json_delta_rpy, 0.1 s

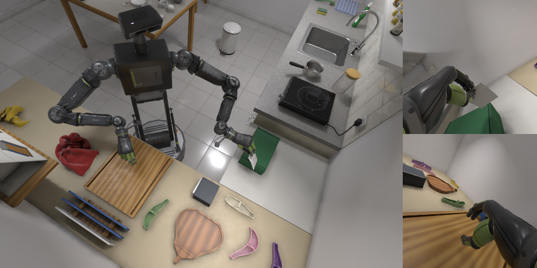R 449 -162 127, 46 11 -88, 89 -3 46, 48, tips 14 15 124, 24 78 125, 6 78 125, -10 40 66, -21 39 60. L 612 468 216, 52 49 -70, -50 -49 -72, 0, tips 16 -41 123, 23 -52 124, 6 -50 125, -10 -42 56, -22 -42 51. Base. Camera 976 -26 1240, -46 22 -86, 28 95 9

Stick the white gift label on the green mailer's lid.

{"left": {"position": {"x": -8.5, "y": 22.3, "z": 0.0}}}
